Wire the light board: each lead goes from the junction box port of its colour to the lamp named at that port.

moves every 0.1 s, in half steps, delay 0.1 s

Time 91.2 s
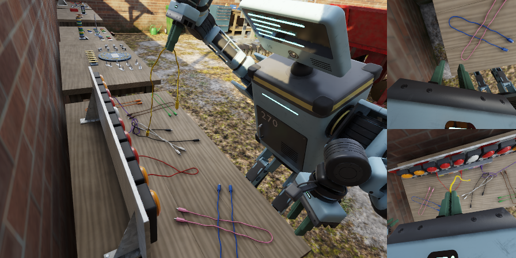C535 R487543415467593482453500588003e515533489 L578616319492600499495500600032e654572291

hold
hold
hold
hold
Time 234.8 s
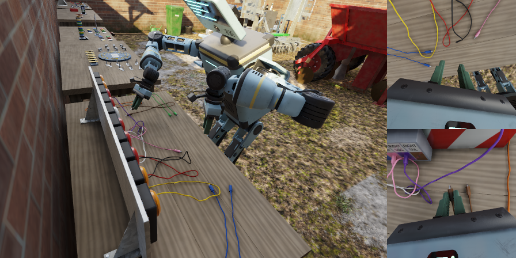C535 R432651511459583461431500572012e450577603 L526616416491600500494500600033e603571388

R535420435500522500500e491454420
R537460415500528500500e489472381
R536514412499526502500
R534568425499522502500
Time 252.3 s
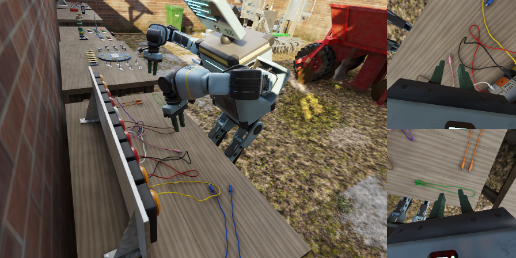C535 R451618558494600493420500560032e468572635 L500633439525597494451508413033e550560400

L479510518488456498500
L485506515492472498500
L492502507496488500500
hold
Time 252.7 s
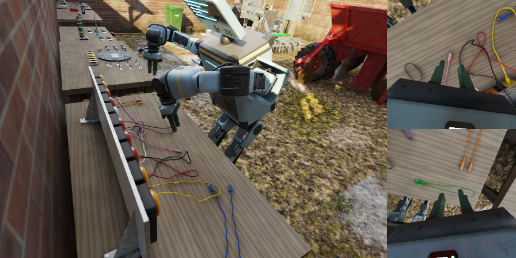C535 R450618558495600493420500560032e469572636 L496635442529596494478500403033e542560405

hold
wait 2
L505524498498500492500
L510550499496500482500
L510564499495500472500
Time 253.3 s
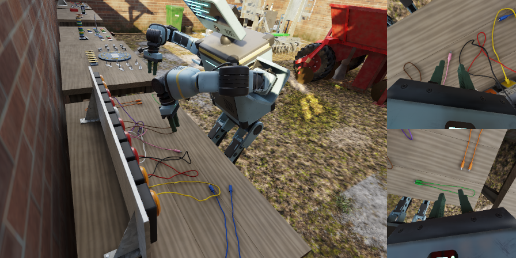C535 R451618558495600493420500560032e469572636 L496637442531595493478500402033e541561406

L508566498493500467500
L508572498493500471500
L505574498495502479500e462550532
L504570497497502489500
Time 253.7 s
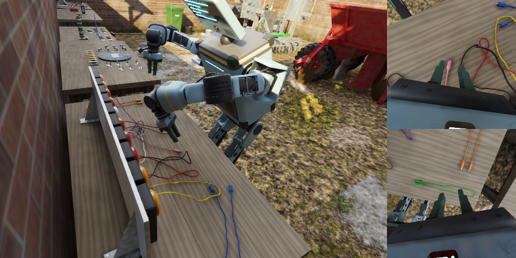C535 R450618558495600493420500560032e469572636 L498652442551585489478500402033e531572413

L503562499
L502552501
L499540502
L500526500
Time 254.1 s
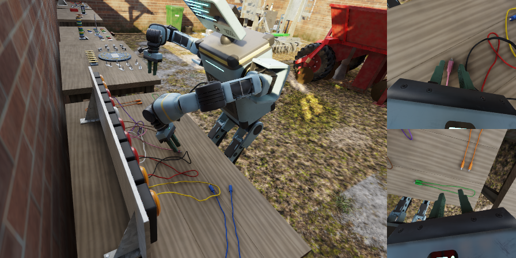C535 R450618557495600493420500560032e469572636 L499666442555583488478500403033e527581416

L501514498
L500508500
hold
hold
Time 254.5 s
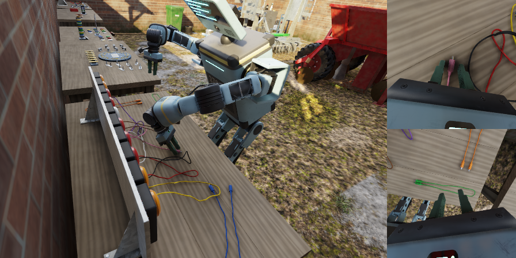C535 R451618558495600493420500560032e469572636 L498669442555583487478500403032e526583417

L500508500502500501468
hold
hold
hold
hold
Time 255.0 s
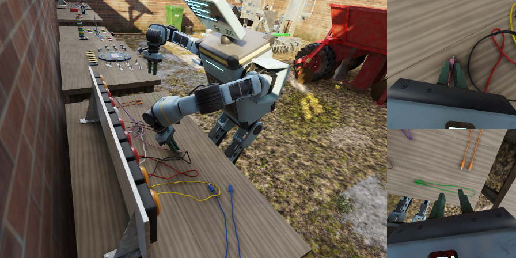C535 R451618558495600493420500560032e469572636 L498669441555583487477500403012e526583417

hold
L499490502
L493456505
L481420510504506505500
L471406516510518507500
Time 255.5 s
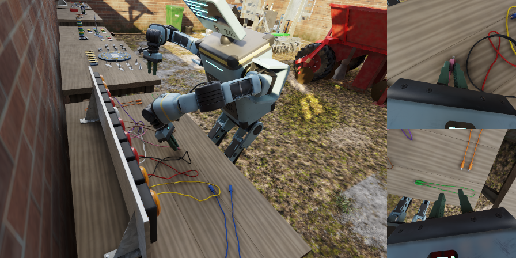C535 R450618557495600493420500560032e469572636 L497662442554583488477501403012e526581417

L464410521513530509500
L456424526518540512500e499452511
L454438527519546515500
L454448527519550515500
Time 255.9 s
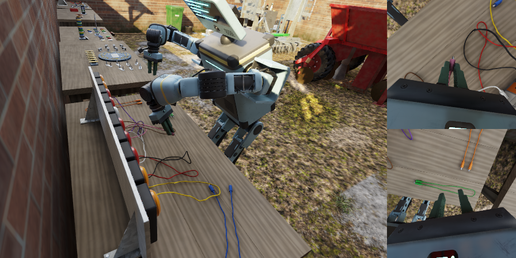C535 R450618558495600493420500560032e469572636 L488644447543589485453509412012e527570417

L454460527517554516500
L454468527514556517500
L453474529512556516500
L454478527509556516500
